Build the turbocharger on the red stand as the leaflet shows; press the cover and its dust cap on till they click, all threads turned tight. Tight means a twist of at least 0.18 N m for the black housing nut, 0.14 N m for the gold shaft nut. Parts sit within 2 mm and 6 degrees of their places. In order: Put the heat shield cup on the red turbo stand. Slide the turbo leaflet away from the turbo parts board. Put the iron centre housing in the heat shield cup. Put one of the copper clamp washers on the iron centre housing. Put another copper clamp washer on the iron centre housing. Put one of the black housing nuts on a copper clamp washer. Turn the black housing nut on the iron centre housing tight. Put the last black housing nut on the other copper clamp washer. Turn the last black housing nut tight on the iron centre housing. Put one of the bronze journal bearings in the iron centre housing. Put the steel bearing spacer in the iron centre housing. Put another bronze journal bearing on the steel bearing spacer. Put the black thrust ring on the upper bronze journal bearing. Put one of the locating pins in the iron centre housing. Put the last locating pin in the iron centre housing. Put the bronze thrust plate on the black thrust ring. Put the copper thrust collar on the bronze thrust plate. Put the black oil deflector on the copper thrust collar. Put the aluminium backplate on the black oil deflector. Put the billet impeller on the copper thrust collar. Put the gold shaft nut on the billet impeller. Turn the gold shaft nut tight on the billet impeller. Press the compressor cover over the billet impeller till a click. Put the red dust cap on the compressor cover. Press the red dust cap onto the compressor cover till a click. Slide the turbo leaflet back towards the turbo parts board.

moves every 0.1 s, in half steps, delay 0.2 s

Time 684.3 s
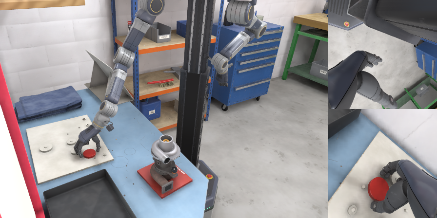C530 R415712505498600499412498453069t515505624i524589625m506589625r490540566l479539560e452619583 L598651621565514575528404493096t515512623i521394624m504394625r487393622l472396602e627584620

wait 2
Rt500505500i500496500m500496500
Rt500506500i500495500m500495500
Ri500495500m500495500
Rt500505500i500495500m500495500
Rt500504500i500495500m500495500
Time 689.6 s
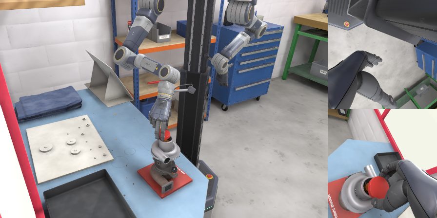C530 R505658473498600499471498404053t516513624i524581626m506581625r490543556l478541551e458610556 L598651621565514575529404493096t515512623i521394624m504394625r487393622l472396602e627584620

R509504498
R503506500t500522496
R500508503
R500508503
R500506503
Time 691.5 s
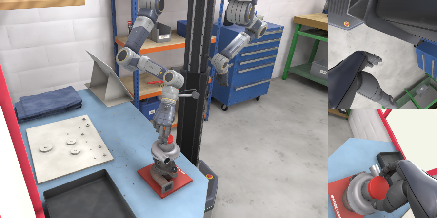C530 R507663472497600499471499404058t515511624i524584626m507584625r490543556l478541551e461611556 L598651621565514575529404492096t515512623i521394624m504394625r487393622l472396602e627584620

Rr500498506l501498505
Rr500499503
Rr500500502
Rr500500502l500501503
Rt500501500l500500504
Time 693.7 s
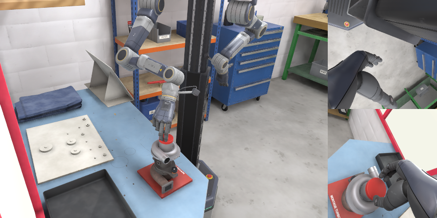C530 R507659472497600499471499404040t515520624i524575625m507574625r490540566l478539559e460610555 L598651621565514575529404492096t515512623i521394624m504394625r487393622l472396602e627584620

Rt500504499i500497499m500497499r500500499l500500499
Rt500495501i501500500m500501501l500500501
Ri501503501r500500501l500500501
Ri500502501m500503501
hold
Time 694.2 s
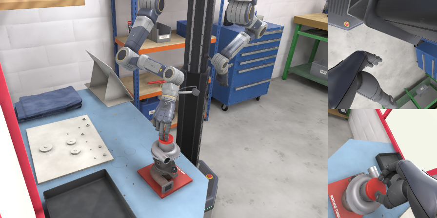C530 R507659472497600499471499404033t515524624i524572625m506571625r490540565l479539559e460610555 L598651621565514575529404492096t515512623i521394624m504394625r487393622l472396602e627584620

hold
R500502503
R500504503
R500506503
R501508502
R501510502
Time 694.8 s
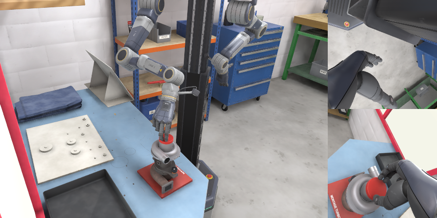C530 R507660472497600499471498404038t515520625i524573626m506573625r490540566l479539560e460611555 L598651621565514575529404492096t515512623i521394624m504394625r487393622l472396602e627584620

R500514503
R500518503
R500520503i500501500
R501524504
R501528504t500501500
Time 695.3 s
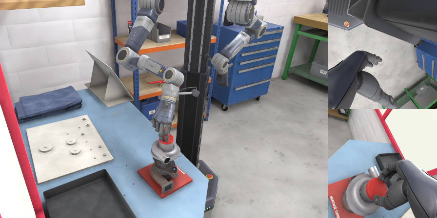C530 R507660472497600498471497404038t515520625i523572625m506573625r490540566l479539560e461611555 L598651621565514575529404493096t515512623i521394624m504394625r487393622l472396602e627584620

R500530503
R498532504i501502501e500502500
R499534506t501502500
Rm501501501
hold
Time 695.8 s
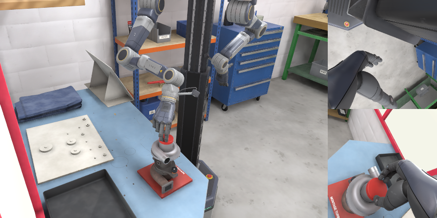C530 R507660472497600497471497404038t514519624i523572625m506573625r490540566l479539560e460610555 L598651622565514575529404493096t515512623i521394624m504394625r487393622l472396602e627584620

Ri501502501
hold
Rt502502501i501503501
hold
Rm500501501
R500532503t502497500i500508500m500505500
R500524503t502487500i500518500m500515500
R500514503t503481500i500523500m499521500
R498504501t503478500i500522500m499520500
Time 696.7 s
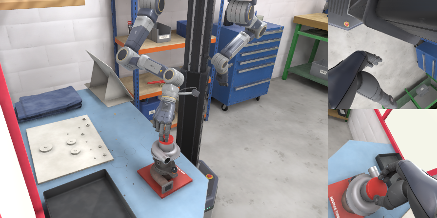C530 R507660472497600497471497404039t514521624i524574625m507575625r490540566l479539560e460611555 L598651622565514575529404493096t515512623i521394624m504394625r487393622l472396602e627584620

R501492502t503479499i500503499m500507499
R502486503t500491499i500495500m500497500
R501486504t498502500i500494500m500494500
R498490504t498506501
Rt499506500m500498500
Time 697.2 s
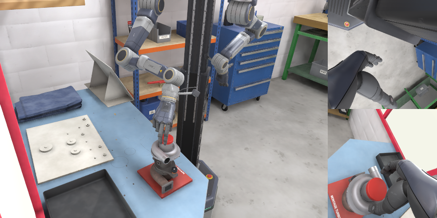C530 R507659472497600499471499404078t517498624i524591625m506592625r490540566l479539560e460610555 L598651621565514575529404492096t515512623i521394624m504394625r487393622l472396602e627584620

R500500500t499503500i500499500
hold
hold
hold
hold
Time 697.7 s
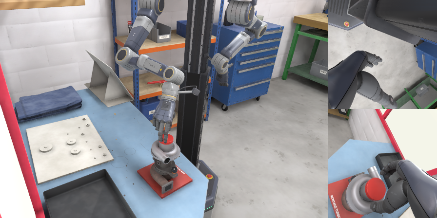C530 R507659472497600499471499404069t515504624i524589625m506589625r490540566l479539560e460610555 L598651621565514575529404492096t515512623i521394624m504394625r487393622l472396602e627584620

R500500503
R500508503
R498516501
R500516503
R501512502
R501510502
R500508503
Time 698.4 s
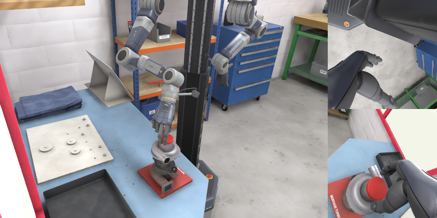C530 R507662472497600499471499404069t515504624i524589625m506589625r490540566l479539560e461611555 L598651621565514575529404492096t515512623i521394624m504394625r487393622l472396602e627584620

hold
hold
hold
Rt500506500i500494500m500495500
hold
Rt500506500i500494500m500495500
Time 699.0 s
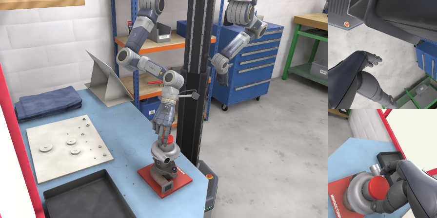C530 R507663472497600499471499404067t515505624i524588625m506588625r490540566l479539560e461611556 L598651621565514575529404492096t515512623i521394624m504394625r487393622l472396602e627584620

Rt500505500i500495500m500495500
Rt500504500i500499500m500495500
Rt500499500m500495500
Rt500504500i500498500m500499500
Rt501509500i499495500m500497500r500500498l500500498
Rt501515499i499493500m500495499r500500497
Rt501513499l501500497
Rt501513499i500492500m500493499r500500497
Rr500500497l501501498
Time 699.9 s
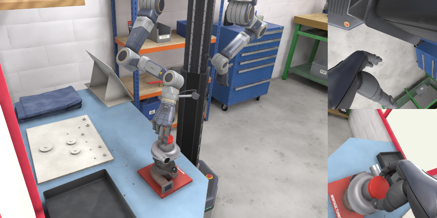C530 R507663472497600499471499404054t515513624i524582625m506582625r490540564l479539558e461611556 L598651621565514575529404492096t515512623i521394624m504394625r487393622l472396602e627584620

Rl500500498
Rr500500497l500500498
hold
Ri499493499r500501497l500501498
R500496503
R500492503
R501490502r499501498l500501498
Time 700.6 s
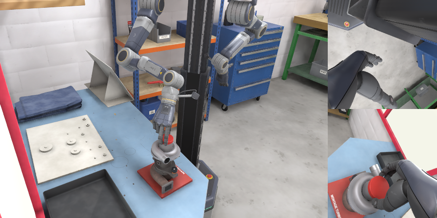C530 R507663472497600499471499404054t515513625i524581626m506581625r491541558l479540553e461611556 L598651621565514575529404492096t515512623i521394624m504394625r487393622l472396602e627584620

hold
hold
R500492503
Rt500514498r500502499
hold
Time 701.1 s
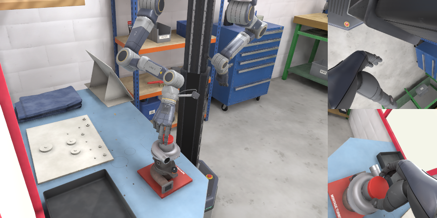C530 R507662472497600500471499404054t515512625i524581625m506581626r490542556l478541551e461611556 L598651621565513575529404492096t515512623i521394624m504394625r487393622l472396602e627584620

hold
R501500502
R501504502
hold
hold
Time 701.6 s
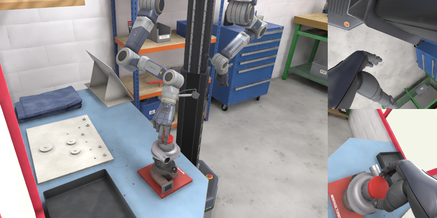C530 R507663472497600499471499404054t515513624i524581625m506581626r490543555l478541551e461611556 L598651621565513575529404492096t515512623i521394624m504394625r487393622l472396602e627584620

Rt501510499i499495500m500495499
Rt500503500i500498500m500498500
R500498503t500499500i500501500m500501500
Rt500498500i500502500m500502500
Rt500497500i500503500m500503500
Rt500496500i500504500m500504500
Rt500493500i500507500m500507500r500498504l500500503
Rl500499503
Ri500503500r500498507l501498506
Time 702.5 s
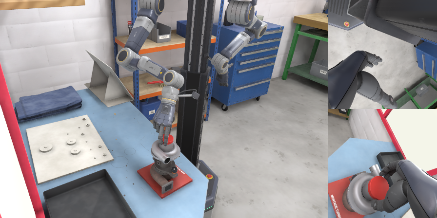C530 R507663472497600499471498404065t514507624i524587626m506587626r490543556l478541552e461611556 L598651621565514575529404492096t515512623i521394624m504394625r487393622l472396602e627584620

Rr500500504
R500494503r500500502l500500503
R498476504r500500502l500500502e491490494
R490456507r500500502l500500502
R461458524504498499500
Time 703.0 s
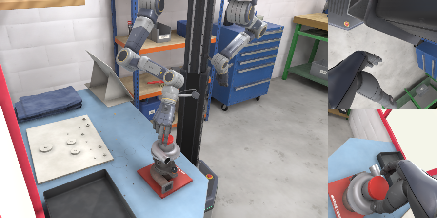C530 R507661473497600499471498404072t514503624i524590626m506590626r490541563l478540558e460610555 L598651621565513575529404492096t515512623i521394624m504394625r487393622l472396602e627584620

R429470542507496500500r500500502
R415476553508496497500e449512565
R413478554508496497500r500499501e450506567
R413478554509496498500r500499501
R415480553510496497500
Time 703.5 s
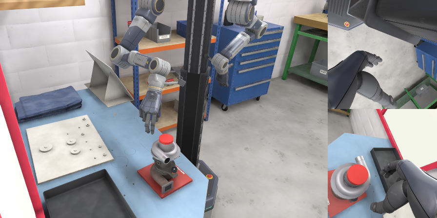C530 R489652483499600504474504403072t514503624i524590626m506590626r490541565l478539559e449612569 L598651621565514575529404493096t515512623i521394624m504394625r487393622l472396602e627584620

R415480550510496497500e466498562
R415478550509496498500e467492559
R413478551509496498500e468490558
R413478551509496498500e471488556
R413480551509496498500e475484553
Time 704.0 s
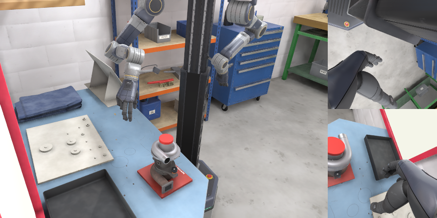C530 R465646498501599513478512403072t514503624i524590626m506590626r490540566l478539559e440612587 L598651621565514575529404493096t515512623i521394624m504394625r487393622l472396602e627584620

R413480551509496498500e477482549
R416478552510498497500e477480547
R415478550510498497500e478476541
R415480550509496498500e480476540
R415480550509496498500e480476537
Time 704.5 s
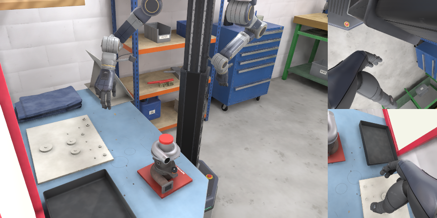C530 R441641512502598521482521404072t514503624i524590626m506590626r490540566l478539559e433606601 L598651621565513575528404493096t515512623i521394624m504394625r487393622l472396602e627584620

R415478550509496498500e480474534
R418478550508496497500e481472529
R428482543508498497500e483474525
R442484535507498500500
R468490521
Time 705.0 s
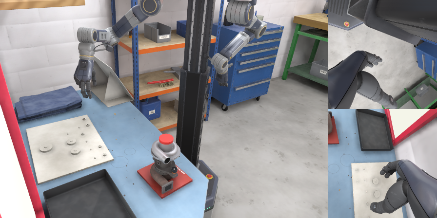C530 R418635526504596528486529405072t514503624i524590626m506590626r490540566l478539559e428599610 L597651621565514575528404493096t515512623i521394624m504394625r487393622l472396602e627584620

R492496506
hold
R503500500500500500500
R503500500
hold
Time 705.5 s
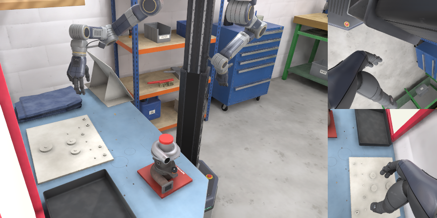C530 R413634529504595530487530406072t514503624i524590626m506590626r490540566l478539559e428598611 L597651621565514575528404493096t515512623i521394624m504394625r487393622l472396602e627584620

B500500494
B499500485
B498500474
B498500463
B497500454
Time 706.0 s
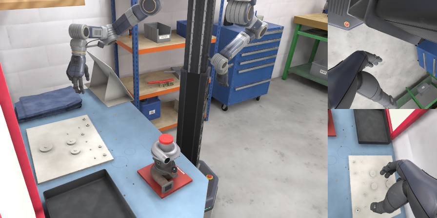C530 R410634534505595530483530406072t514503624i524590626m506590626r490540566l478539559e428598616 L598651619568513572528404491096t515512623i521394624m504394625r487393622l472396602e628584616

R501498502 B497500446
B496500439
B496500432
B496500428
B496500425
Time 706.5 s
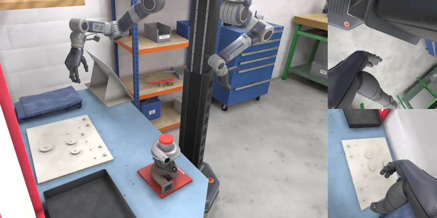C530 R400634567512595528463530412072t514503624i524590626m506590626r490540566l478539559e435598642 L602651608582513555526404485096t515512623i521394624m504394625r487393622l472396602e630584599

B495500423
B495500423
B495500425
B496500429
B496500433
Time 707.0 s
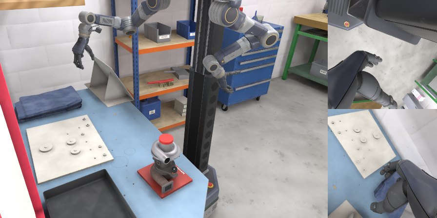C530 R398634612519595523439530427072t514503624i524590626m506590626r490540566l478539559e453598674 L603651593595513529520404479096t515512623i521394624m504394625r487393622l472396602e627584576

B496500439
B497500446
B497500455
B498500464
B498500474
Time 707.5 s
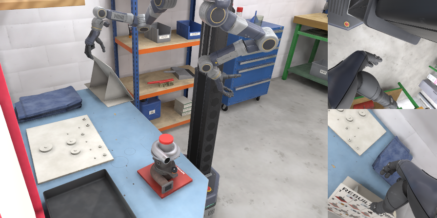C530 R405634646524595518424530443072t514503624i524590626m506590626r490540566l478539559e473598694 L601651581599514507515404475096t515512623i521394624m504394625r487393622l472396602e621584559

B499500485
hold
hold
R497516494505498492500t501502500i500499500m500499500 B500500500
R491534487510498485500t501510500i500491500m500490500
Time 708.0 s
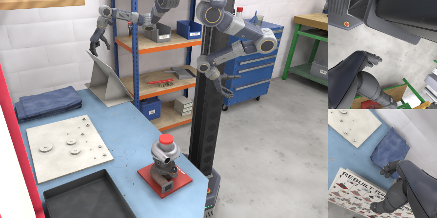C530 R408634654525595517421530447072t514503624i524590626m506590626r490540566l478539559e478598698 L600651579599514502514404474096t515512623i521394624m504394625r487393622l472396602e619584556

R489542485514498483500t500512500i500489500m500488500
R491542487514498483500t500512500i500489500m500488500
R495538491509498487500t500511500i500488500m500487500
R500532496505498492500t500510500i500488500m500487500
R508526501502498496500t500509500i500494500m500494500
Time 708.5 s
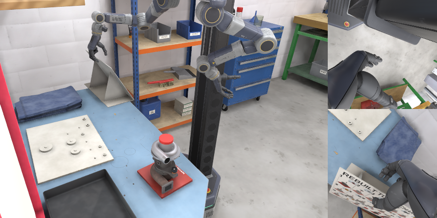C530 R406645651538588527428547449044t515517624i524577626m506576626r490540566l478539559e468596693 L600651579599513502513404474096t515512623i521394624m504394625r487393622l472396602e619584556

R512520505t500503500i500494500m500496500
R511520507t500503500
R512520505t500502499i500497499m500496499
R512520505t501512497i499494498m500493497r500500498l501500499e514506505
R512520505t500502500i499500500m500500499r499500500l501500500
